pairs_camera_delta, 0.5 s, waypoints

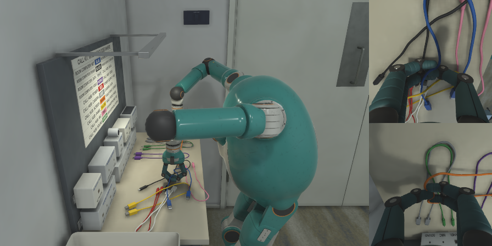R -35 67 1514, 2 93 38, -1 38 -93, 0, tips 0 -3 125, 12 0 127, -12 3 127. L -44 241 1176, 1 92 38, 100 3 -9, 0, tips 0 -1 126, 12 3 127, -12 5 127. Base. Camera 682, -1 -93 -38

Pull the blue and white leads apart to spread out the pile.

R: position x=-1 y=-4 z=+14 thumb thumb_x=+0 thumb_y=+13 thumb_z=-10 index index_x=+0 index_y=-12 index_z=-8 middle middle_x=+0 middle_y=-12 middle_z=-7 | L: position x=+0 y=+0 z=+0 thumb thumb_x=+0 thumb_y=-13 thumb_z=-11 index index_x=+0 index_y=+12 index_z=-8 middle middle_x=+0 middle_y=+11 middle_z=-9 | base forward=+0 left=+0 turn_left=+0.0
